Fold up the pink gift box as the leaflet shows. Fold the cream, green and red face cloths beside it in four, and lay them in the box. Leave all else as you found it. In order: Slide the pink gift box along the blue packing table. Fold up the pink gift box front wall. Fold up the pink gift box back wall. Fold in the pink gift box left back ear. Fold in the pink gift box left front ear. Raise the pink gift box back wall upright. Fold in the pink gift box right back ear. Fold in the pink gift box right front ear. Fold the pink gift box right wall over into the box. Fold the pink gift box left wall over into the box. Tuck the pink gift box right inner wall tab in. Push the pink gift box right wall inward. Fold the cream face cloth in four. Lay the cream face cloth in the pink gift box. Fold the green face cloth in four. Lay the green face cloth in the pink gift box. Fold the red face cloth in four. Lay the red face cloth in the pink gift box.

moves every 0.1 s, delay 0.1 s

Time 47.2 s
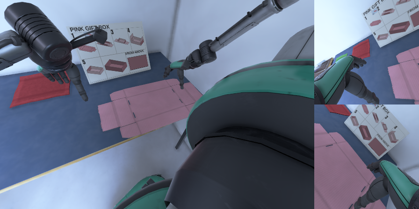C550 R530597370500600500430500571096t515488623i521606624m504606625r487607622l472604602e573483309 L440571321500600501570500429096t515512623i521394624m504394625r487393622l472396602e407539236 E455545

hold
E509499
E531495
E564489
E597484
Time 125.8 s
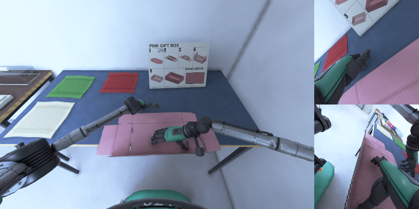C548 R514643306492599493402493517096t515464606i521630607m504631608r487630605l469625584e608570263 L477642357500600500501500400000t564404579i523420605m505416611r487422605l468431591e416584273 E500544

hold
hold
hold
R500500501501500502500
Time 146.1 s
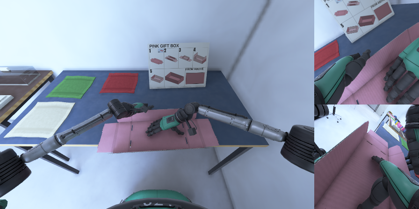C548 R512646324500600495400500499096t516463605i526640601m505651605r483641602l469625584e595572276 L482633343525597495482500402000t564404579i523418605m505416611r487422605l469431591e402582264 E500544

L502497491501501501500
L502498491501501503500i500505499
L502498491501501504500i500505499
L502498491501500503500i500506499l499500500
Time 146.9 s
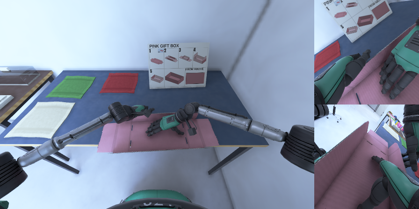C548 R512646324500600495400500499096t516463605i526640601m505651605r483641602l469625584e595572276 L483632339520598497482500402000t564404579i523420605m505416611r487422605l468431591e402582262 E500544

R502506500509501499500 L503501487501501506500
R502506499511501499500 L503503485501501507500
R502506500511501499500 L503504486501501507500
R502506501510501499500 L503505487501501506500
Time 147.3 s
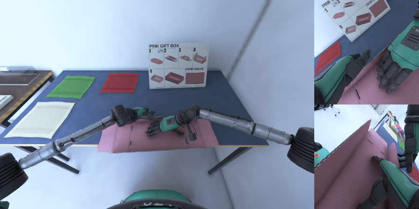C548 R512646324501600510400501499096t516463605i526640601m505651605r483641602l469625584e598571274 L483633334511599498481500402000t564404579i523420605m505416611r487422605l468431591e402583262 E500544

R502506501508501500500 L502506489501501505500
R502506501505501500500 L502506491
L501505493
R502506501501501500500i500498501m501497503 Le498499500
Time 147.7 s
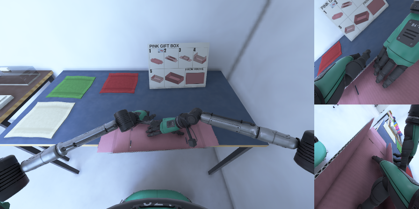C548 R512646324501598518400501499096t516463605i526640601m503650605r483641602l470625584e600571272 L483634331507600500481501402000t564404579i523418604m505416611r487422605l468431591e403584261 E500544

Ri501498502m502496503 L501504496i501506499
Ri501497503m501496504
Ri501498503 Li501507500
Ri501497503 L502503497
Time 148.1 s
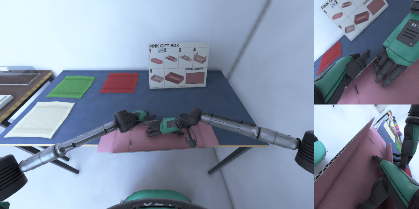C548 R512646324501598519400501500096t515463605i526640601m504650605r483641602l470625584e600571272 L483634331507600500481501402000t564404579i523418604m505416611r487422605l468431591e402583261 E500544

R502505501497500500500t501501501i501496504 L501501502i501508500
R502505501495500500500 L501499507499501500500
R502505501494501500500 L501498510499501499500i500507499
R502505501493501500500i499500500 L500496511
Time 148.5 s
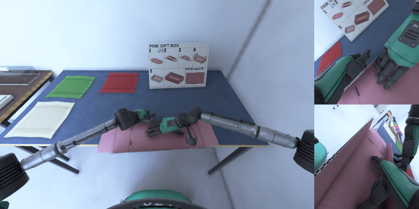C548 R512646324500599514400501500096t516463605i527639602m505650605r483641602l469625584e599571273 L483633333508600499481500402000t564404579i524423605m505416611r487422605l468431591e403583262 E500544

R502505500493500500500i498500499 L500497512i500502499
R502505500494500499500i497501498 L500499514500500500500i500501500
R501504500494500499500i498501499m500496504 L499500514i499500500
R501504500494500500500i500500501 L499501514i499499500
